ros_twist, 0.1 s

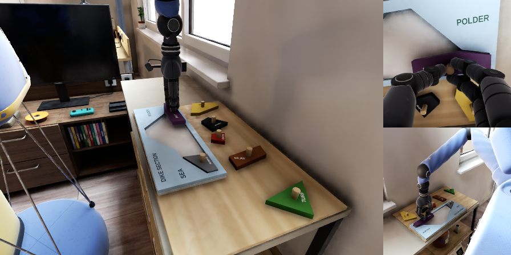R 621 -141 76, 0 0 -100, 29 96 0, 3, tips 0 -13 177, 15 15 178, -15 10 177. Camera 378 -801 388, 38 78 -50, 90 -43 1

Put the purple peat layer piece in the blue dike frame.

twist: {linear: {x: -0.004, y: -0.013, z: -0.011}, angular: {x: 0.01, y: 0.01, z: -0.07}}
gripper: {position: 0.000}
thumb: {thumb_x: 0.000, thumb_y: 0.000, thumb_z: 0.000}
index: {index_x: 0.000, index_y: 0.000, index_z: 0.000}
middle: {middle_x: 0.000, middle_y: 0.000, middle_z: 0.000}
